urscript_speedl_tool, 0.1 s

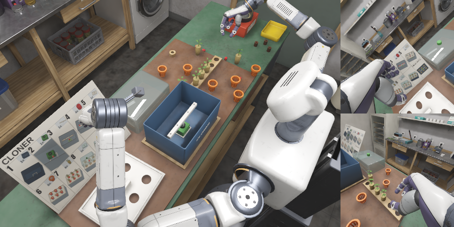R 266 797 1013, -19 88 -44, -97 -9 24, 11, tips 15 28 124, 16 65 125, 6 44 75, -10 40 66, -21 39 60. L -207 684 427, 0 100 0, 71 0 -71, 59, tips 15 -10 124, 21 -85 126, 4 -84 125, -12 -85 122, -27 -87 109. Base. Camera 1022, 0 82 57, 100 1 0

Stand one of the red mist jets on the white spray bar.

speedl(in_tool([-0.225, -0.052, -0.006, -0.02, 0.25, 0.33]), a=5) # right
rq_move(224) # right
set_thumb([0.000, 0.000, 0.000]) # right
set_index([0.000, 0.000, 0.000]) # right
set_middle([0.000, 0.000, 0.000]) # right
set_ring([0.000, 0.000, 0.000]) # right
set_little([0.000, 0.000, 0.000]) # right
speedl(in_tool([0.000, 0.000, 0.000, 0.00, 0.00, 0.00]), a=5) # left
rq_move(96) # left
set_thumb([0.000, 0.000, 0.000]) # left
set_index([0.000, 0.000, 0.000]) # left
set_middle([0.000, 0.000, 0.000]) # left
set_ring([0.000, 0.000, 0.000]) # left
set_little([0.000, 0.000, 0.000]) # left
set_base([0.000, 0.000, 0.00])
